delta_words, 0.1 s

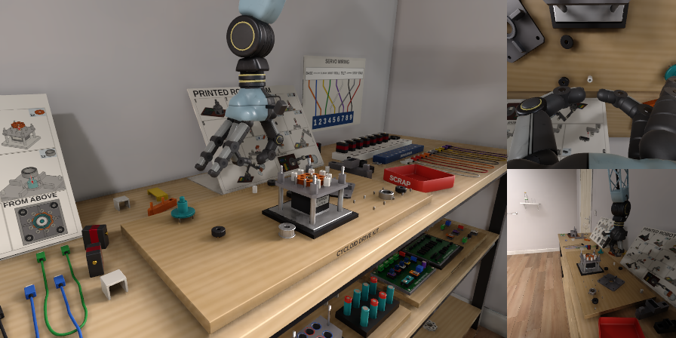R -1 197 707, 1 100 -1, -81 1 -59, 18, tips 0 -22 158, 30 124 157, 0 19 160, -30 125 157. Camera 293, 0 29 96, 100 1 0

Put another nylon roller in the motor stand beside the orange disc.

R left 2 down 22 away 1 tipleft 1 open 1t500500500i500500500m500499500r500500500
